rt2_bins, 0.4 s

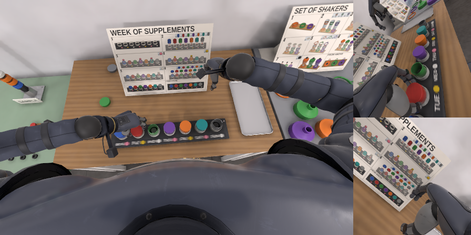R 463 -181 153, 0 0 -100, 100 9 0, 64, tips 15 7 124, 23 86 125, 7 86 125, -10 40 66, -21 39 59. L 304 149 53, 1 0 -100, -50 87 0, 43, tips 15 -15 124, 24 -73 125, 7 -74 124, -10 -43 56, -22 -42 51. Base. Head -6 69. Camera 104 -6 674, 36 -4 -93, -10 -100 0

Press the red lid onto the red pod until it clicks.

0 128 128 128 128 128 128 84 128 128 128 128 128 128 128 128 128 128 128 128 128 128 128 128 128 133 128 128 128 125 126 157 135 129 114 131 128 113 132 128 128 128 128 128 128 128 128 128 128 128
